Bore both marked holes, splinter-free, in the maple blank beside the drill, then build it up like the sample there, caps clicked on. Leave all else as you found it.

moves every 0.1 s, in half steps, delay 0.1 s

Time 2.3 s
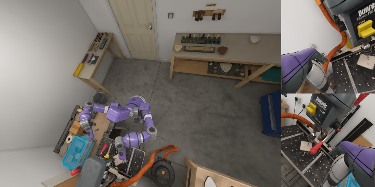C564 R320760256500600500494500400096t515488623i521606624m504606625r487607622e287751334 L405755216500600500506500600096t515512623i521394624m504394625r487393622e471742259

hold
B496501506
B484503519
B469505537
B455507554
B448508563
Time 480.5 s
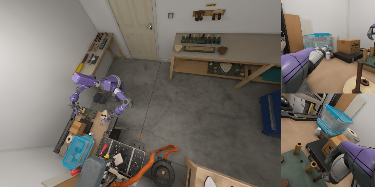C564 R176842340500600500508500400025t515526624i523567625m506568625r490540566e166819433 L280862313435575510554537576030t556396574i527356597m504347602r482356597e384809363

hold
R502500500
hold
hold
R502520498
R503540495
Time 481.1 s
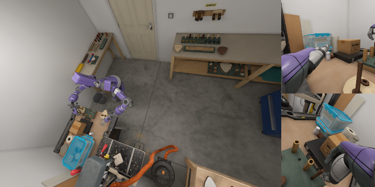C564 R174842340500600500508500400025t515526624i523567625m506568625r490540566e165818434 L280862313435575510554537576030t556396574i527356597m504347602r482356597e384809363

R502556498
R500560500
R500564500
R500560500
R500554500
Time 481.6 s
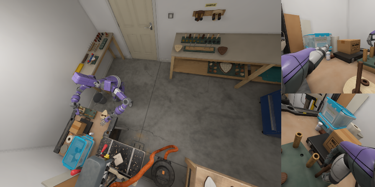C564 R174856339500600500508500400025t515526624i523567625m506568625r490540566e167823436 L280862313435575510554537576030t556396574i527356597m504347602r482356597e384809363

R500544500
R500526500
R500510500
hold
Rt500502500i500498500m500498500
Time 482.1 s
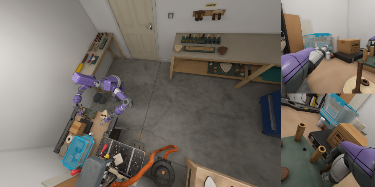C564 R174865339500600500508500400025t515526624i523567625m506568625r490540566e169826437 L280862313435575510554537576030t556396574i527356597m504347602r482356597e384809363

Rt500504500i500496500m500495500
Ri500496500
Rt500504500i500496500m500495500
Rt500503500i500496500m500495500
Rt500503500i500495500m500495500
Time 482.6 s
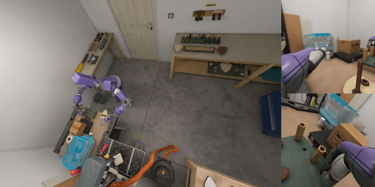C564 R174865339500600500508500400014t515531624i523561625m506561625r490540566e169826437 L280862313435575510554537576030t556396574i527356597m504347602r482356597e384809363

Rt500503500i500495500m500495500
Rt500504500i500495500m500495500
Ri500495500m500495500
Rt499499500i500495500m500499500
Rt500501500i500497500m500499500
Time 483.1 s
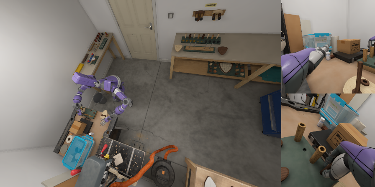C564 R174865339500600500508500400006t515534625i524555626m506556626r490540566e169826437 L280862313435575510554537576030t556396574i527356597m504347602r482356597e384809363

Rt500506498i500499499m500498498r500500499
Rt501509498m500497499r500500497
Rt501507498
Ri499498499m500496499r500500497
Ri499497499r500500497
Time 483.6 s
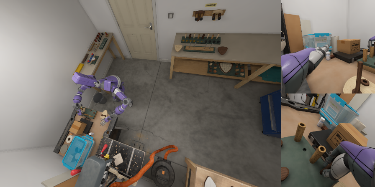C564 R174865339500600500508500400005t516535624i524555625m506556626r490540563e169826437 L280862313435575510554537576030t556396574i527356597m504347602r482356597e384809363

Rt500505499
R500496500
R500470502r500501498
R503442505
R514420519t500506498
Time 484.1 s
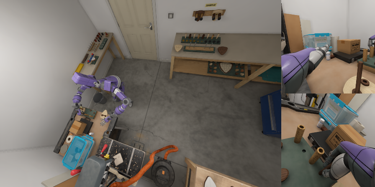C564 R174861339500600500508500400005t516535625i524555625m507555626r490541560e168825437 L280862313435575510554537576030t556396574i527356597m504347602r482356597e384809363

R533416532
R566444522t499507498m499496498r500501499
R598480501i499497499m499495498
R614502486r500501499
R615506481t500507498r500500499
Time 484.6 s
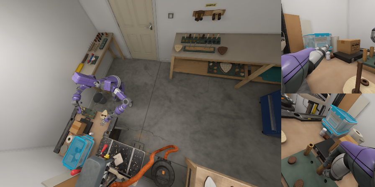C564 R190848343500600500508500400004t516535624i523554625m506555626r490542559e167822436 L280862313435575510554537576030t556396574i527356597m504347602r482356597e384809363

R613508482
R613508482
R613508482
R615508481
R615508483
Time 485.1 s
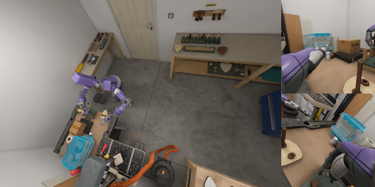C564 R220850338500600500508500400004t516535624i523554625m506555626r490542558e176832420 L280862313435575510554537576030t556396574i527356597m504347602r482356597e384809363

R615510483
R611520482
R599536485
R563558490
R530572498
